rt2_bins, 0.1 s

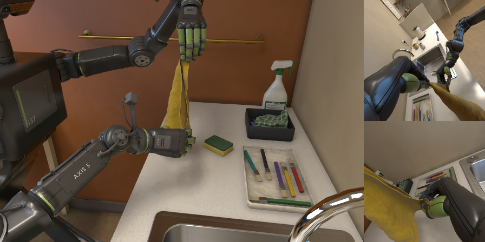R 542 -10 1094, 17 91 -37, 98 -18 0, 0, tips 16 46 121, 22 57 125, 4 56 123, -12 55 122, -27 57 109. L 536 57 1297, 0 -21 -98, -12 97 -21, 0, tips 10 -43 125, 17 -49 125, 3 -50 126, -12 -47 121, -28 -49 109. Base. Camera 635 -685 1483, -12 88 -46, 99 14 0

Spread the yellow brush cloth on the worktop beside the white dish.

0 128 128 128 128 128 128 255 128 128 128 128 128 128 128 128 128 128 128 128 128 128 128 128 128 128 128 128 128 255 128 128 128 128 128 128 128 128 128 128 128 128 128 128 128 128 128 128
